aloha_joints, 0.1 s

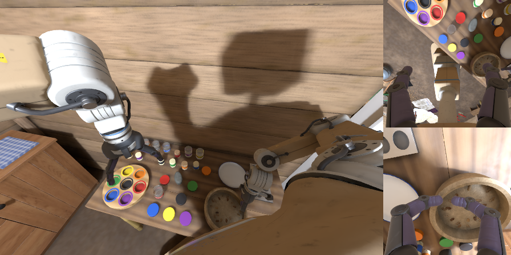R joints 33 71 -90 122 -45 -41 0, 144 -372 75, 1 0 -100, -56 83 0, 13, tips 0 -15 130, 0 15 131. L joints 120 -14 -104 78 -75 32 -87, 348 -15 397, 0 0 -100, 0 -100 0, 126, tips 0 75 146, 0 -74 147. Torso joints 677. Base. Head -32 42. Camera 85 -48 753, 63 -39 -67, -53 -85 0
[2.089, -0.245, -1.818, 1.357, -1.307, 0.567, -1.527, 1.00, 0.000, 0.075, 0.146, 0.000, -0.074, 0.147, 0.578, 1.232, -1.576, 2.131, -0.793, -0.722, -0.001, 0.11, 0.000, -0.015, 0.130, 0.000, 0.015, 0.131, 0.677, 0.000, 0.000, 0.000, -0.557, 0.732]

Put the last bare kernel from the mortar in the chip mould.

[2.088, -0.244, -1.816, 1.359, -1.307, 0.565, -1.524, 1.00, 0.000, 0.075, 0.146, 0.000, -0.074, 0.147, 0.661, 0.998, -1.576, 2.125, -1.051, -0.801, 0.047, 0.11, 0.000, -0.016, 0.130, 0.000, 0.015, 0.131, 0.677, 0.000, 0.000, 0.000, -0.557, 0.732]
